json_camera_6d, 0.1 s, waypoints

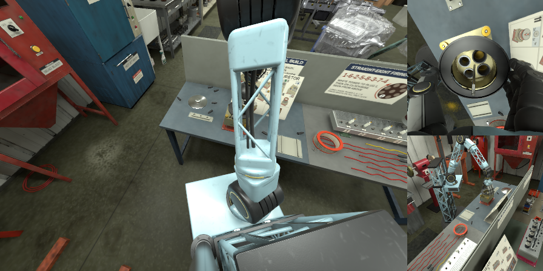R 240 -178 864, -1 55 83, 61 -66 45, 152, tips 0 -92 175, 30 80 179, 0 87 179, -30 81 179. Base. Camera 1615, 0 -55 -83
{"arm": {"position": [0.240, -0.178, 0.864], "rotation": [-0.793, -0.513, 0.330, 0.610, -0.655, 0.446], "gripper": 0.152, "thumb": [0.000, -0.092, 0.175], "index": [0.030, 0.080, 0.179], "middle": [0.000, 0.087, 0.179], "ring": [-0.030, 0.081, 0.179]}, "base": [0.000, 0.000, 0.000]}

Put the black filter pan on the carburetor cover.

{"arm": {"position": [0.239, -0.176, 0.868], "rotation": [-0.793, -0.511, 0.331, 0.609, -0.653, 0.451], "gripper": 0.141, "thumb": [0.000, -0.086, 0.178], "index": [0.030, 0.075, 0.180], "middle": [0.000, 0.088, 0.179], "ring": [-0.030, 0.074, 0.180]}, "base": [0.000, 0.000, 0.000]}
